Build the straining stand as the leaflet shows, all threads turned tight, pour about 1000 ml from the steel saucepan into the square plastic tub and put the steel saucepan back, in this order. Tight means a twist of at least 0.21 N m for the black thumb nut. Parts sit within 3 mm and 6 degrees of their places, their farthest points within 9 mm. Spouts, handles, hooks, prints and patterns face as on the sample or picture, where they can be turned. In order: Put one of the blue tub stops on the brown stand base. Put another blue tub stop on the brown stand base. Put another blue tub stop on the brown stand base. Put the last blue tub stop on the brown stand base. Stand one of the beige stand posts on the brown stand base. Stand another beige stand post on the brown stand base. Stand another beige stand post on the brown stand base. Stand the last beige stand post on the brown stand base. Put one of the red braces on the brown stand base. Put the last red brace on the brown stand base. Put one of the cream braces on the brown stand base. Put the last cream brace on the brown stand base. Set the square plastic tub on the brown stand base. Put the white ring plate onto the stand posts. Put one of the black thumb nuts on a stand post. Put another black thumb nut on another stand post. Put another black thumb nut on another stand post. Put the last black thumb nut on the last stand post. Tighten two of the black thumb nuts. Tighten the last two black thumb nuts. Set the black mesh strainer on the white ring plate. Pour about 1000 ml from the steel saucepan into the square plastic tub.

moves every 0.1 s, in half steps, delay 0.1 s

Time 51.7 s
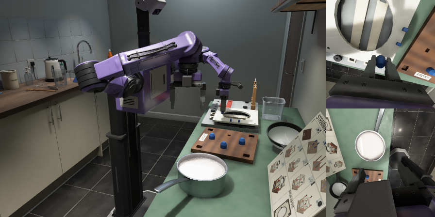C519 R520571461500600500401500515094e440538451 L586619588500600501476501403028e568546667

L493532355497502501500e544502362
L497538357497504501500e533512360
L500542360e523522360
L503540373497504498500e513528376
L503536392
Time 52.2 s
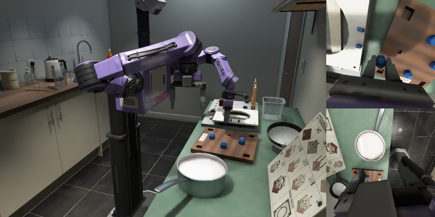C519 R521571461500600500401500515094e440539451 L585626558499600502474501404028e577546637

L504524431
L504512464
hold
hold
hold
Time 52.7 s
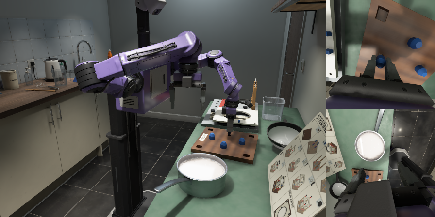C519 R520571460500600500401500515094e440538451 L585631544500600500473500404028e578549623

hold
hold
L500504500
L500510500
L500516500
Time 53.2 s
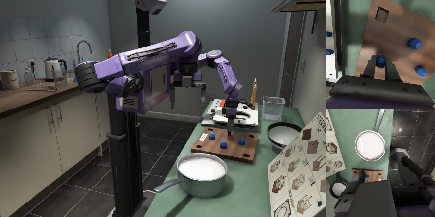C519 R520571461500600500401500515094e440538451 L585631544500600500473500404028e578549623

L500520500
L500524500
L500524500
L500522500
hold
